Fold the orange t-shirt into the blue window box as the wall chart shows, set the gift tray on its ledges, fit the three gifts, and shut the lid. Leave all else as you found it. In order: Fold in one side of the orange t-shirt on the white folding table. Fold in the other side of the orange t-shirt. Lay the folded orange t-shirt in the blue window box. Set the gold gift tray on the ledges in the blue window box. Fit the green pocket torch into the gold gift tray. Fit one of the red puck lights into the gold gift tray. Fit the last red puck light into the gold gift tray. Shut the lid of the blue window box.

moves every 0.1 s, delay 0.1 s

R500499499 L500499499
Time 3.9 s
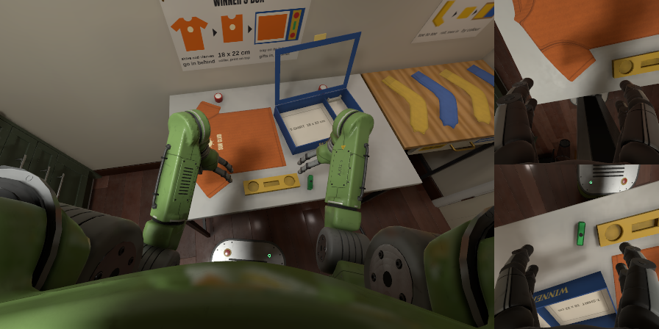C564 R565669328500600500400500507126t518426647i518574647m482574647r482426647e550622254 L465657317500600500600500493126t518574647i518426647m482426647r482574647e448615245

B504498505
B515491517
B529484533
B540478545
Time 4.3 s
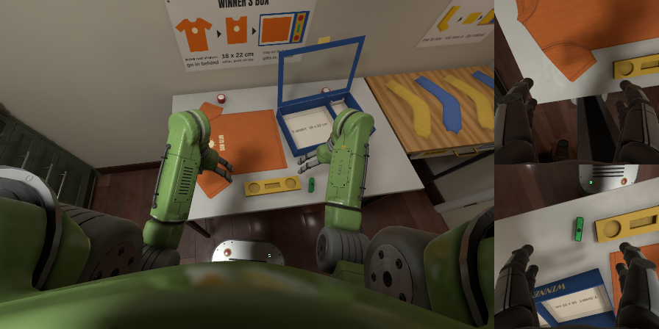C563 R566668329500600501400500507126t518426647i518574647m482574647r482426647e552622257 L466656319501600501600500493126t518574647i518426647m482426647r482574647e450616249

B546476551
B546476550
B539479543
B528485532
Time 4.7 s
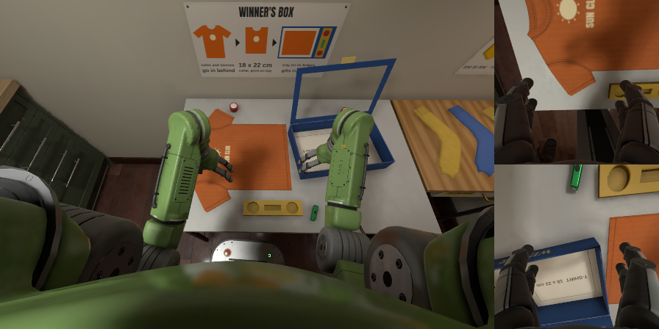C564 R564670327499600499400499507126t518426647i518574647m482574647r482426647e548622252 L464657316499600499600500493126t518574647i518426647m482426647r482574647e446615243

B513493517
hold
hold
hold
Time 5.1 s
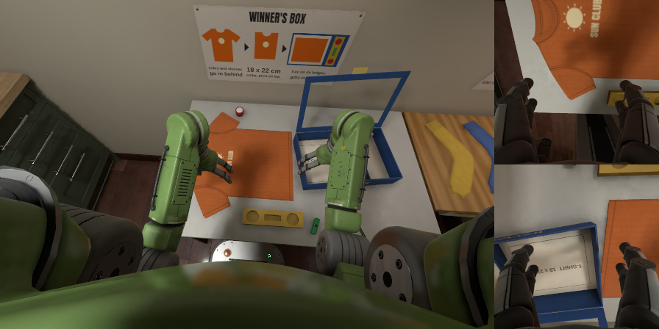C564 R565668327500600500400500507126t518426647i518574647m482574647r482426647e550622253 L465657316500600500600500493126t518574647i518426647m482426647r482574647e448615244

hold
L502502505
hold
hold
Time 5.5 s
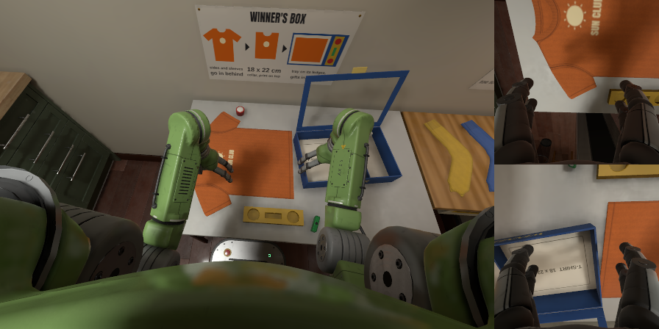C564 R565669328500600500400500507126t518426647i518574647m482574647r482426647e549622254 L464657317500600499600500493126t518574647i518426647m482426647r482574647e448615245

hold
hold
R494498497500497500500t500501500i500499500m500499500r500501500 L497501500500497500500t500499500i500501500m500501500r500499500
R488498498500494500500t500507500i500494500m500494500r500506500 L496503504500494500500t500493500i500507500m500507500r500493500
